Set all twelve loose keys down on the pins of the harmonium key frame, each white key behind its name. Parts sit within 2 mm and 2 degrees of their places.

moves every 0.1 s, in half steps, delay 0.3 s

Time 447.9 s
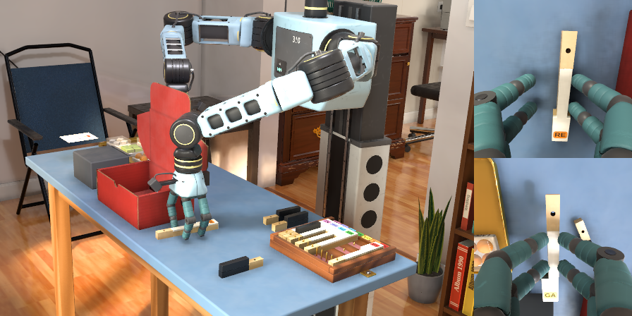C518 R462633674500600500561500420008t519489631i519512631m481512631r481489631e459558748 L476645570500600500450500587037t519527631i519474631m481474631r481526631e546558564

Lt500494500i500505500m500505500r500495500
Lt500494500i500505500m500505500r500495500
Lt500494500i500505500m500505500r500495500
Lt500494500i500505500m500505500r500495500
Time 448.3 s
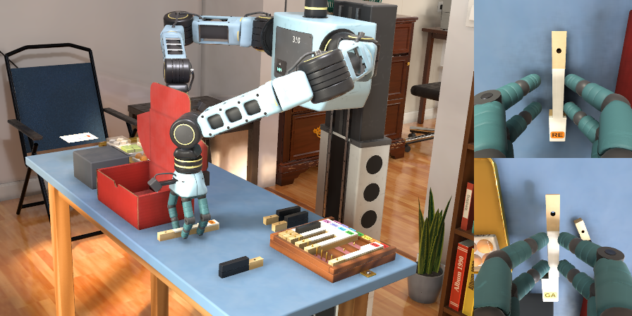C518 R462633674500600500561500420008t519489631i519512631m481512631r481489631e459558748 L476645570500600500450500587023t519519631i519480631m481479631r481520631e546558564

Lt500494500i500505500m500505500r500495500
Lt500494500i500505500m500505500r500495500
Lt500499499i500500499m500505500r500495500
Lt500495498i500507498m500505498r500495498
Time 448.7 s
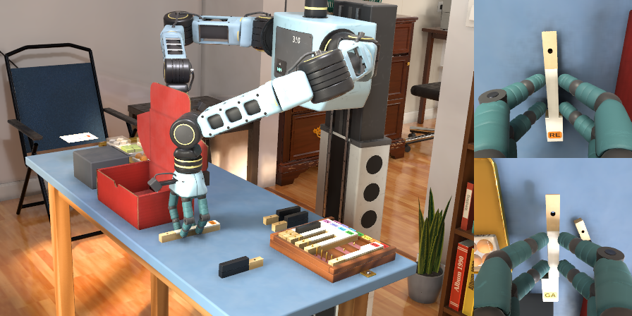C518 R462633674500600500561500420008t519489631i519512631m481512631r481489631e459558748 L476645570500600500450500587011t519512632i519485631m481485631r481515631e546558564

Lt500491496i500515494m500512495r500488495
Lt500486494i500521491m500518491r500482491
Lt500486493i500521490m500519490r500481490
Lm500518491r500482491
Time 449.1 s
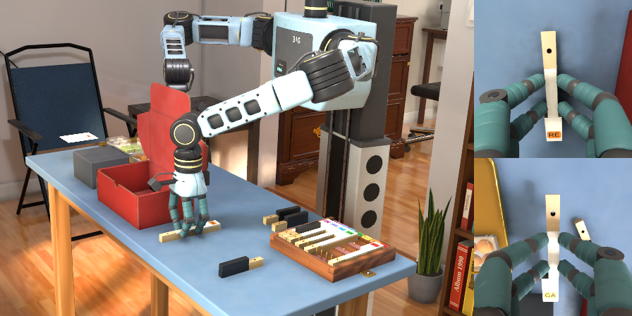C518 R462633674500600500561500420008t519489631i519512631m481512631r481489631e459558748 L476645570500600500450500587009t519511632i519485631m481487631r481513632e546558564

L502494502t500487494
L502476502
L504454496
L513432465
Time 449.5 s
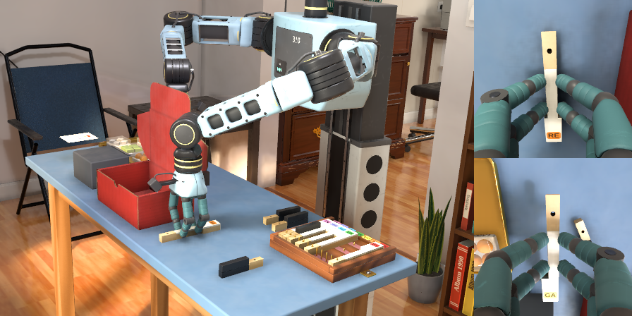C518 R462633674500600500561500420008t519489631i519512631m481512631r481489631e459558748 L476645570500600500450500587007t519509631i519486631m481488631r481511631e546558564

L526420426500498500500e541468487
L547424388
L565436364500496500500
L586452358500496500500
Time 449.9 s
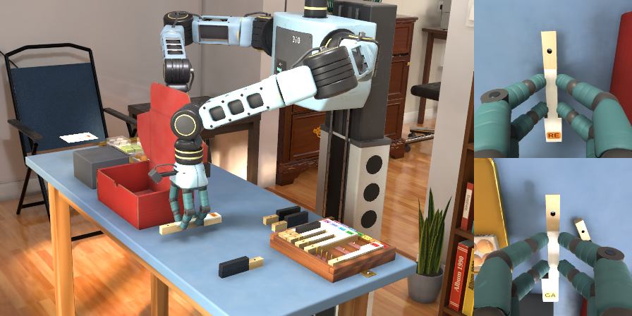C518 R462633674500600500561500420008t519489631i519512631m481512631r481489631e459558748 L477639568500600500450500587007t519510631i519486631m481488631r481511631e548556563

L603464361500496500500
L624472373500494500500
L641478390
L658484416500494498500
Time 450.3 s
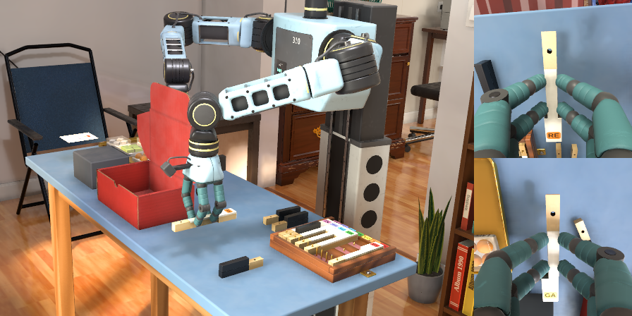C518 R462633674500600500561500420008t519489631i519512631m481512631r481489631e459558748 L487629547500600500448500586007t519509631i519486631m481488631r481511631e558553560

L670490444498494498500
L677496475
L679500503498494498500
L677506531
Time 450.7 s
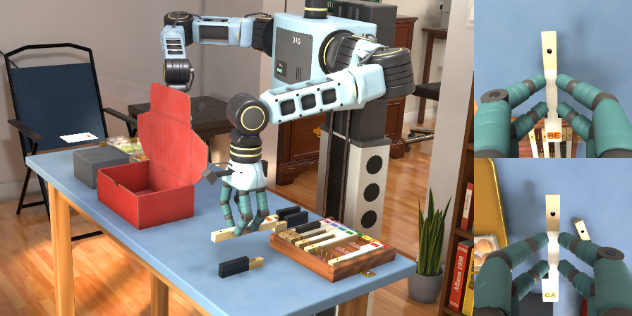C518 R462633674500600500561500420008t519489631i519512631m481512631r481489631e459558748 L508626530499600501446499584007t519509631i519486631m481488631r481511631e576555558

L673512552500496498500
L658520565500496498500e638550591
L634526569e614542591
L595532558e578530572
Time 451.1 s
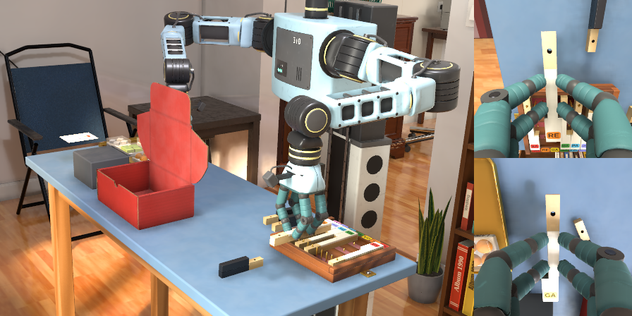C518 R462633674500600500561500420008t519489631i519512631m481512631r481489631e459558748 L536626530499600500444500583007t519509631i519486631m481488631r481511631e601561563

L558536541502498498500e544518544
L528528524
hold
L504504506
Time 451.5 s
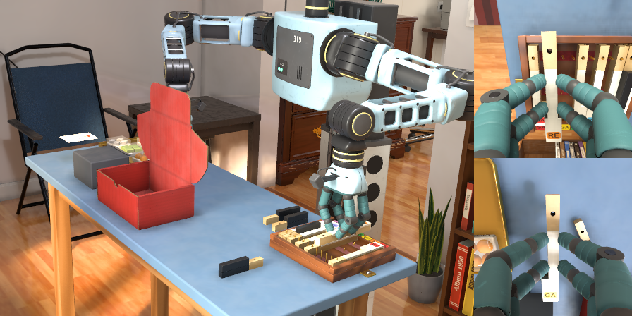C518 R462632674500600500561500420008t519489631i519512631m481512631r481489631e459558748 L556630539499600499442500582007t519509631i519486631m481488631r481511631e621568577

hold
hold
hold
L500502504504504496500
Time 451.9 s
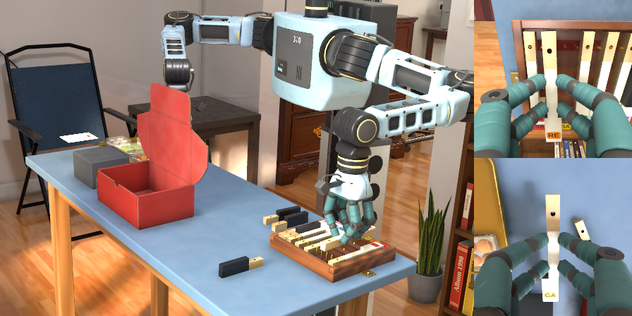C518 R462633674500600500561500420008t519489631i519512631m481512631r481489631e459558748 L558633541500600500442500581007t519509631i519486631m481488631r481511631e623569580

L498506504505506494500
L498512504505506494500
L498516504
L500520504
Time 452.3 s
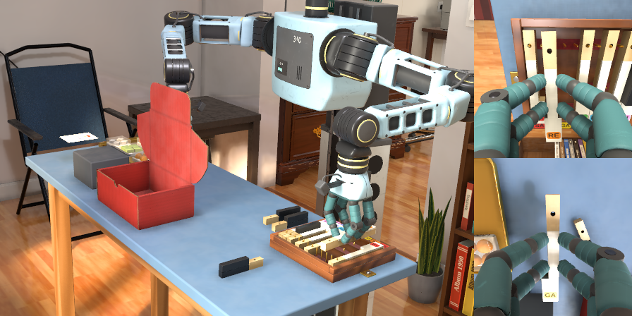C518 R462633674500600500561500420008t519489631i519512631m481512631r481489631e459558748 L558633541501600501442500582007t519509631i519486631m481488631r481511631e623569580

L500522504498502500500t500491496i500516493m500514493r500487494
L504522502496500502500t500497499i500505498m500505498r500495498
L504520502495500506500t500501500i500499500m500499500r500501500
Lt500503500i500497500m500497500r500503500
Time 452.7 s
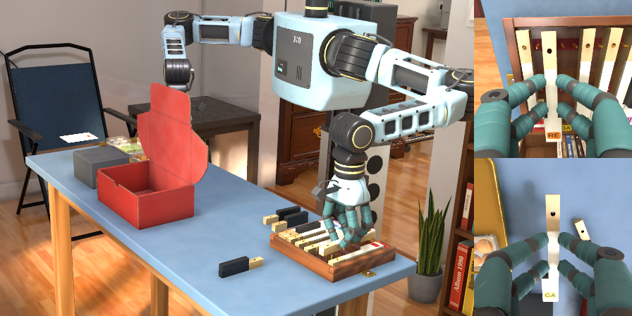C518 R462633674500600500561500420008t519489631i519512631m481512631r481489631e459558748 L558636541503600503444499583007t519510631i519486631m481488631r481511631e621568578

Lt500504500i500496500m500496500r500505500
hold
L500494502t500502500i500497500m500499500r500502500
L500476502498498500500
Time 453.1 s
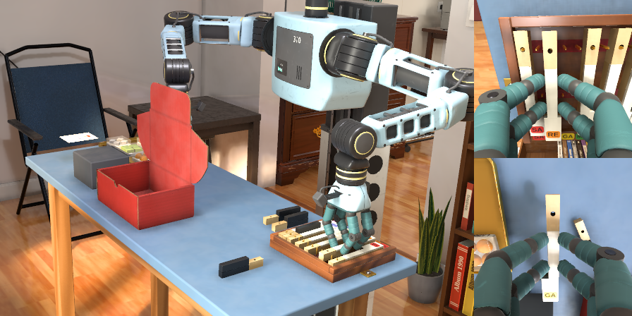C518 R462633674500600500561500420008t519489631i519512631m481512631r481489631e459558748 L558639541501600501444500583013t519512631i519484631m481485631r481514631e622569578

L496458500498490500500t500504500i500496500m500498500r500502500e502506504
L480446498500464500500t500504500i500499500
L461446493500434500500i500501500
L445454489500406500500
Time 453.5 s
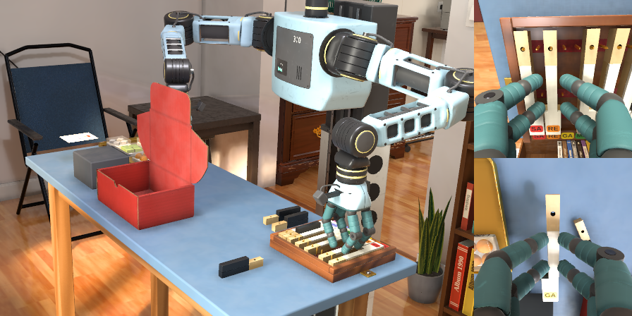C518 R462633674500600500561500420008t519489631i519512631m481512631r481489631e459558748 L558638541501600500444500583018t519515631i519481631m481483631r481517631e622569579

L437466485500388500500i500501500e454490458
L431474486500380500500e446488454
L431480486498376500500e444486457
L429484486498376500500e440482457
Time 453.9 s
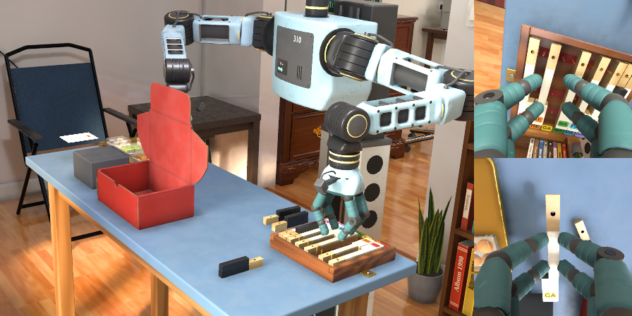C518 R462633674500600500561500420008t519489631i519512631m481512631r481489631e459558748 L552630539500600500419500559022t519519631i519481631m481481631r481519631e620568576

L429488486498376500500
L428492484498376502500
L429494486498376502500
L431496486500374502500
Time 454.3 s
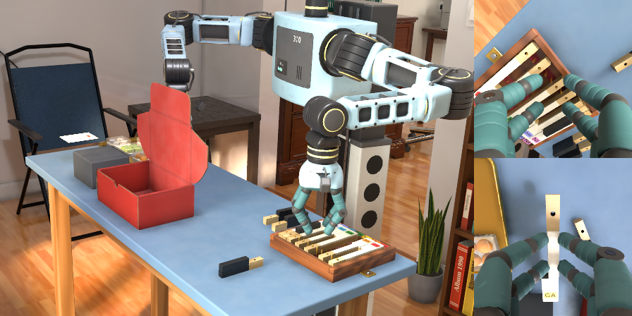C518 R462633674500600500561500420008t519489631i519512631m481512631r481489631e459558748 L541627537500600500400500497022t519519631i519481631m481481631r481519631e611566569

L431498486500374500500
L431498486500374500500
L429500486498376500500
L429502486498376500500
